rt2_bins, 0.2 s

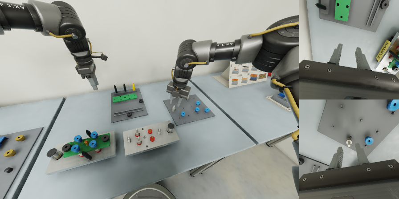R 551 -139 938, 0 0 -100, -49 -87 0, 34. L 570 299 1043, 0 0 -100, -96 -29 0, 36. Base. Head 1 43. Camera 134 1 1351, 73 2 -68, 2 -100 0

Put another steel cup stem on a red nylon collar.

0 128 128 127 128 127 127 176 128 128 128 128 128 128 172 128 128 128 128 128
